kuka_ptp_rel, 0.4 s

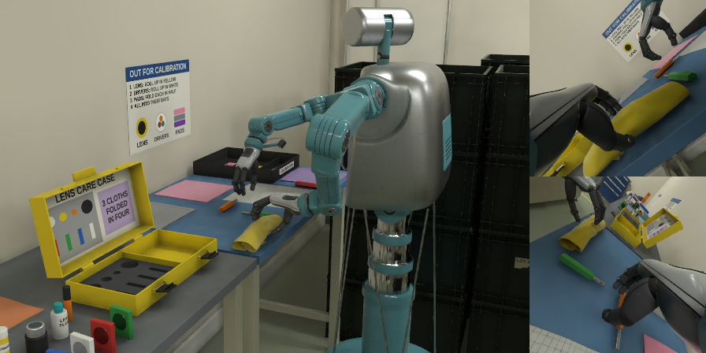R joints 75 3 -87 73 77 -49 -12, 461 134 893, 0 0 -100, 17 99 0, 44, tips 15 18 124, 21 76 125, 4 76 125. L joints -14 86 -59 132 -70 -69 131, 300 349 866, 57 0 -82, -82 0 -57, 52, tips 15 -13 124, 21 -80 125, 4 -81 125. Torso joints 326. Base. Camera -371 1905 1462, 38 -89 -26, -92 -40 1

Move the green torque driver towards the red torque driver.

R: GRIP(44.0)
L: PTP_REL {A1 1.55, A2 5.92, A3 1.59, A4 5.94, A5 10.36, A6 3.62, A7 -3.22}
L: GRIP(63.8)
L: SET_thumb({thumb_x -0.1, thumb_y 4.8, thumb_z -0.2})
L: SET_index({index_x 0.0, index_y -5.7, index_z 0.0})
L: SET_middle({middle_x 0.0, middle_y -5.5, middle_z 0.0})
